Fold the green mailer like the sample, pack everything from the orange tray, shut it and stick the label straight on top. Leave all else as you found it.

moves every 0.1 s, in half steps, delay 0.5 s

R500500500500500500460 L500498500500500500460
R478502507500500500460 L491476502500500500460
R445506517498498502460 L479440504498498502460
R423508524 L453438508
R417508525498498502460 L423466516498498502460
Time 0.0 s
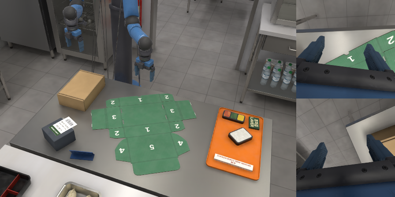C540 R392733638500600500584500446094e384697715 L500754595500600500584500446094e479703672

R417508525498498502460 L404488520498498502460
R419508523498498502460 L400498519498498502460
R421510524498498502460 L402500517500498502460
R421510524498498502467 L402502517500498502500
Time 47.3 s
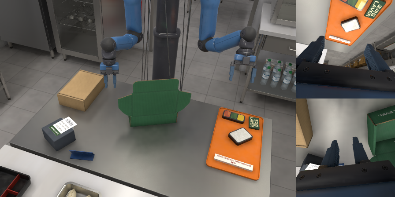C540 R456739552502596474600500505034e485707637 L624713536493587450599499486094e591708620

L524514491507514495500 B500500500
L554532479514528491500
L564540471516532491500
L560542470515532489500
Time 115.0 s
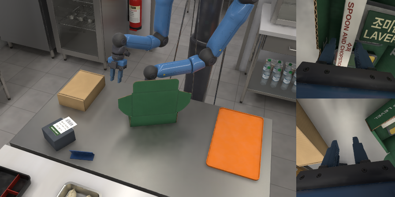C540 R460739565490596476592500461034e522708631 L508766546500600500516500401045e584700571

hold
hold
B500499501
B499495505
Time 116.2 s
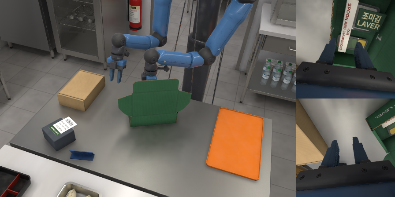C540 R459739565491597475593500464034e517708633 L507743547500600500519500402045e579699576

B490456538
B489455539
B489453540
B489452541
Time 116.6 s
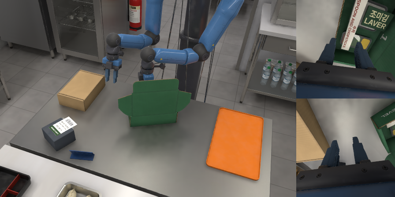C540 R452739564493596475596500473034e504708637 L502743550500600500528500404045e572699586

B489453541
B490455540
B490457538
B491459535
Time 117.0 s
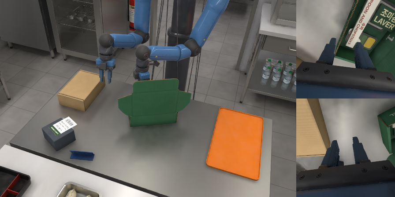C540 R444739562496596474599500484034e487708641 L495743554500600500539500408045e560699598

B491461533
B492465530
B492469527
B493474523
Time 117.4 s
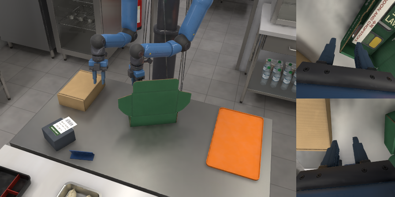C540 R436739559500596474600500497034e469708642 L488743558500600500550500414045e547699608

B495479519
B496484514
B497489509
hold
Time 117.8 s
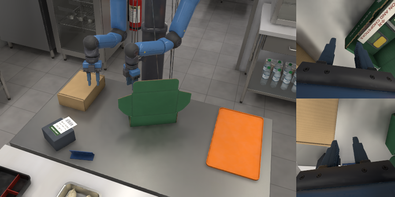C540 R430739555503596474600499508034e455708641 L481743559500600500559500420045e536699615

hold
hold
hold
hold
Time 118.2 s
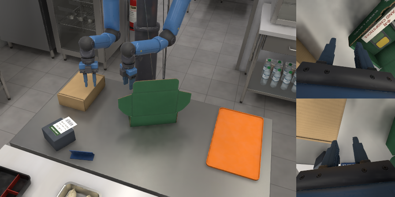C540 R427739553504596474599499512034e449708641 L478743560500600500563500422045e531699619

hold
R509498486495486495500 L533496491496504507497
R523496468492470490500 L570492480490508516500
R530494464490464488500 L585490478489510520500
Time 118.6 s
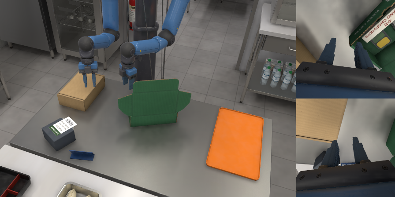C540 R428739553504596474599500512034e449708641 L479743560500600500563500422045e531699619

R532492464490466488500 L585490478489510520497
R530494464490466488500 L582490479489508520500
R528494465490466488500 L578490478490508518497
R526494467490466488500 L578490478490510518500
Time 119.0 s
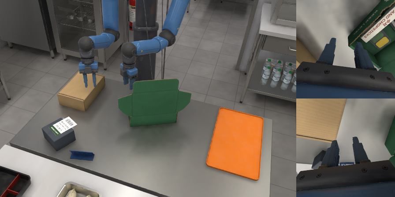C540 R429739550510595472597496523034e448708639 L486742558494600497561501421042e537702622

R526496467490466488500 L578488478490510518500
R526494467490466488500 L580488479490508518500
R528492467490464490500 L582490479490508518500
R528494467490466490500 L582490479490510518500
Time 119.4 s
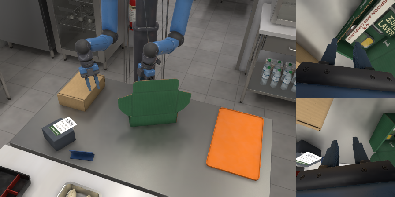C540 R437738542527591470587491549034e446707632 L504740553478597490555504416036e548705628

R528494467490466488500 L580488479490510518497
R527494469490466488500 L578488478490508518500
R527494469490466488500 L580488479490508518500
R527494469490466488500 L580488479490510518497
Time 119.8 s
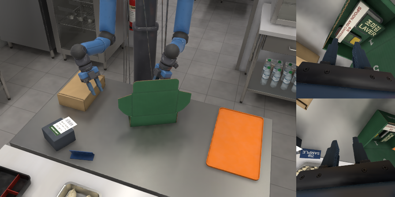C540 R442737534543586473570488571034e443706623 L522737548463592485548505412036e554706632

R527494469490466488500 L580488479489510520500
R525494469490466488500 L582488479489508520500
R525492469490466488500 L582488481490508518500
R525492471490466490500 L579488476490510516500
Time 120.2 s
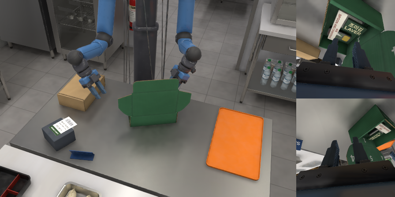C540 R447736528555581479550488586034e440703614 L538735543450585482541505409034e559706630

R525494469490466490500 L570490468493508515500
R531494460492472490500 L533500452496504509500
R533492452493480492500 L495510439
R521494468497490497500 L485510458
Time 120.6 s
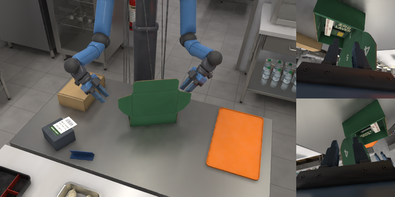C540 R453735521567574489525492596034e437698602 L556733538436574480534503406033e567704623

hold
R500500502
hold
hold
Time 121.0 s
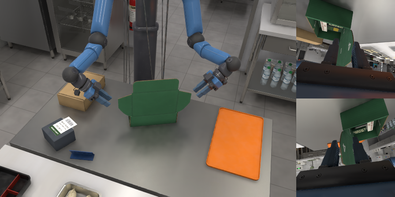C540 R460733512574568501501497600034e436689588 L567732529428567480529502404033e574699611

hold
L501500496
R500500498
L502500500
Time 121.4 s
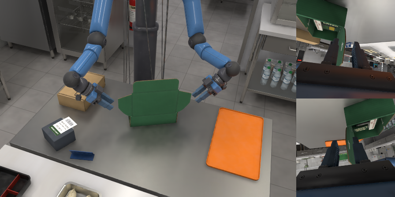C540 R461733509574567502498498600034e436688586 L565733526429567480529502404033e574698610

hold
hold
hold
R528504502 L473502494498500500500
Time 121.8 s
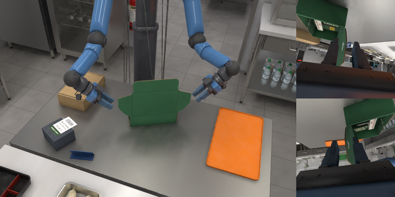C540 R461733510574567502499498600034e436688586 L565733526429567480529502404033e574698610

R556508506498498498500 L447506488
R566510508 L437508486
R560506507 L443508490
R538502506 L466504495
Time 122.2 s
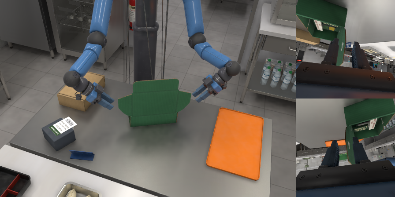C540 R461733510574567502499498600034e436688586 L565733526429567480529502404033e574698610

L490500500
hold
R498500500500500500496 L500500500500500502496
hold
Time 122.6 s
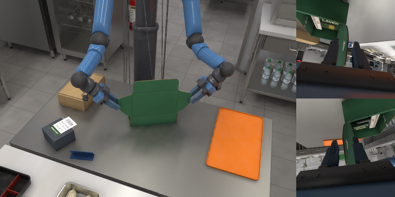C540 R475734511574567503498499600034e442690588 L553734523429567479529501404033e569699611

L500498500
R500500500500500500496
R500498500500500500496
R500498500500500500496 L500500502500500500496
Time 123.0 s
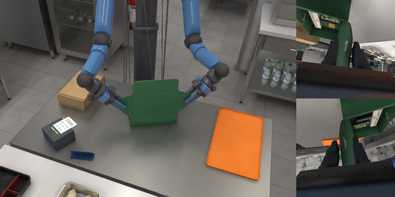C540 R476735511574567502498499600034e442691589 L552735523429567479529501404033e569699611

R500498500498500500496
R500500502500500500496 L500500500500500500496
R500500502500500500496
R500500500500500500496 L500498500500500500496
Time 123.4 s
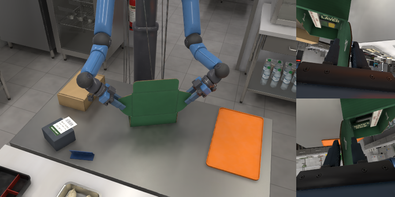C540 R476735511574567503498499600026e442691589 L552734523428567479529501404029e569699611

R500500500500500500496
R500498500500500500496 L500500500498500500496
R500498500500500500496 L500500500
R500500500500500500497 L500500502500500500497
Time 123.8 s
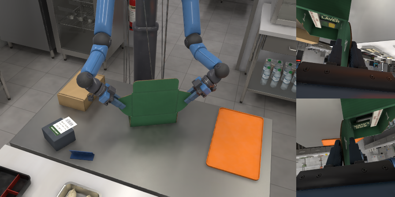C540 R476735511574567502498499600018e442691589 L552735523428567479529501404021e569699611

R502500502500500500497
L500498500500500500497
R500500500
hold
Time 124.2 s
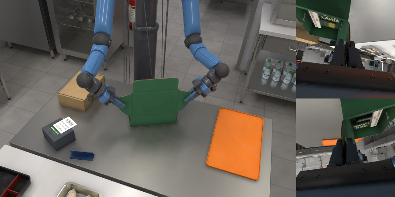C540 R476735511574567502498499600010e442691589 L552735523429567479529500404013e569700611

R500500500500504500497 L500498500500496500500
R501500506500516500500 L499498506500484500497
R499500514498530500500 L497498514500470498500
R500500520498536500500 L494498519498464498500
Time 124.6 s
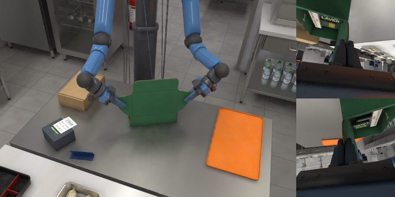C540 R476735511574567502498499600007e442691589 L552735523429567479529501404008e569699611

R502500521498538500500 L492500519498462500500
R504500519498538500500 L490500516498462500500
R504500517498536500500 L491500514498464500500
R505502513498536500500 L491500512498464500500
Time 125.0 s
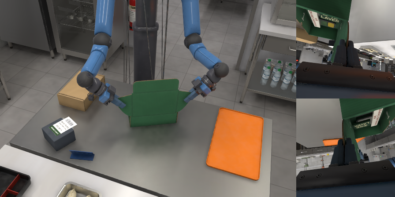C540 R476734511574567497506499600007e443695595 L552735524431567473537501407007e567702617

R507502514496536499500 L490500510496464499500
R507502514496536499500 L489500512496464499500
R509502514496536499500 L487500512496464499500
R509502514495536497500 L487502512494464501500
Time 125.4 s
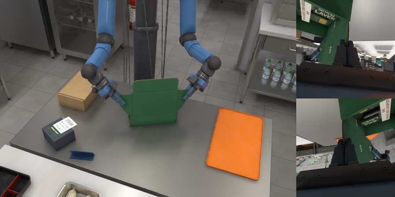C540 R476734516570566474534501594007e445703611 L550734528441566454561499421007e561706632

R509504514495536497500 L488504510494464501500
R509504514495536497500 L486504509494464501500
R510504512495536497500 L486504509494464501500
R510506512493536496500 L488504508494466501500
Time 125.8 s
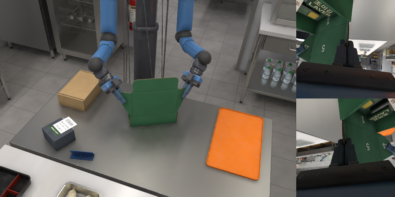C540 R477735518561565454558502581007e448707626 L548735530457565438581498441007e557708646

R510506512493534496500 L488504508492466500500
R512506511493534494500 L486506507491464502500
R512508511493536494500 L487506505491464504500
R512508511493536494500 L487506505491464504500
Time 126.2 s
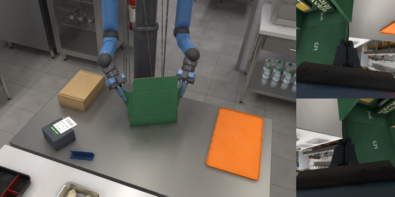C540 R479735521547561436579504561007e449708640 L545735532476561425594496467007e556707657

R510508510492532492500 L487506505491466504500
R508508508491526494500 L489506504491474504500
R507508508489520495500 L493508505489480502500
R502512511483510494500 L496510509482488498500
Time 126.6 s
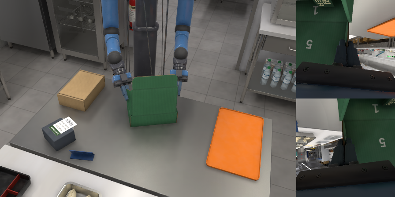C540 R481736524529555422593503537007e447707649 L542736534497555417600497494007e560707662

R497516516475502494500 L497514514477496495500
R497516516474500496500 L499516516477500495500
R497514514478500497500 L499514514479500495500
R498514510482500498500 L500512510480500496500
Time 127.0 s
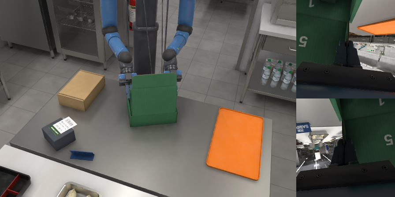C540 R483737526513548413599500515007e445707651 L540737535514548413599500516007e562707660

R498514508482502498500 L498512508482500496500
R498514508484502497500 L498512508484500497500
R498514508484500497500 L498512508484500497500
R496516507484500499500 L500512508482498496500
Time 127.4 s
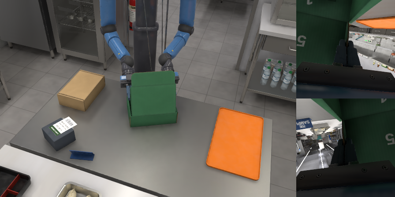C540 R483740529512531406599499513007e442706656 L539740538518531407598501519007e565706663

R496518507480502498500 L501514506480498496500
R498518508480500498500 L499514506479500495500
R499512504488500497500 L499508504486500497500
L498502502
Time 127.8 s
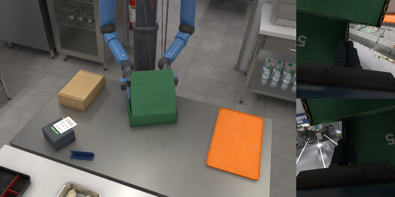C540 R483742531513517402599498513007e442706656 L539743540518518403598502519007e565706663

R498502500
hold
R498502500500500502517
hold
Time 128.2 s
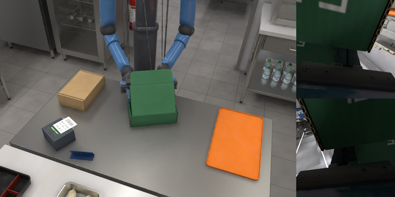C540 R483746533514502401599498514007e443707653 L539746542518502402598502518007e564707660

hold
hold
hold
hold
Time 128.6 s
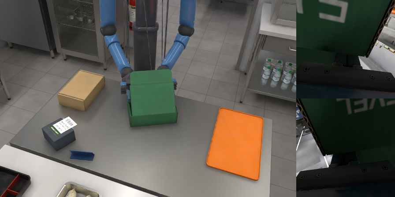C540 R483746533514501401599498514007e443707653 L539746542519501402598502519007e564707659

hold
hold
L500500500
hold
